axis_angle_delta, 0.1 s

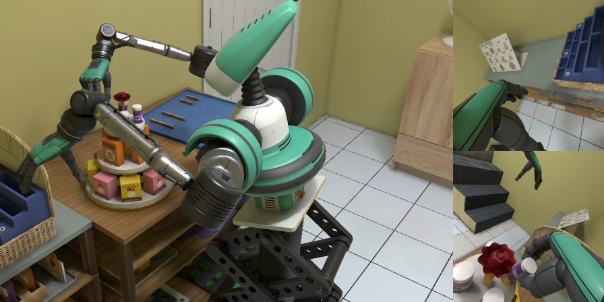R 545 83 1066, -21 13 -97, -14 98 17, 20, tips 16 31 123, 24 65 125, 7 66 125, -10 43 56, -22 42 51. L 360 491 1089, -1 0 -100, -81 -59 1, 96, tips 15 12 123, 21 -106 124, 4 -106 125, -13 -107 122, -28 -104 102. Base. Camera -412 1175 1753, 38 -77 -52, -89 -45 2

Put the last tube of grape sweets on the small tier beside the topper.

right position: 0.0 -0.1 -0.2; gripper: 0.5; thumb: 0.2 2.1 -0.8; index: -0.2 -1.0 -0.3; middle: 0.0 -1.2 -0.5; ring: 0.0 0.0 0.0; little: 0.1 -0.1 0.1
left position: 0.0 0.0 0.0
base: 0.0 0.0 0.0
